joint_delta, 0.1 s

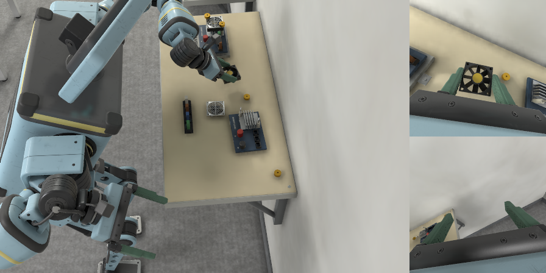R joints 115 132 -35 143 105 -65 -137, 289 -451 342, 85 -15 -51, -25 -96 -13, 110. L joints 110 51 -92 132 -145 92 95, 522 229 58, 70 17 -69, 24 -97 0, 59. Torso joints 384. Base. Camera 386 -881 1272, 2 57 -82, 100 -8 -3

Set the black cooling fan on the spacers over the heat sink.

R501501496502498502500500 L520427508493526532508490 T501 B500500500
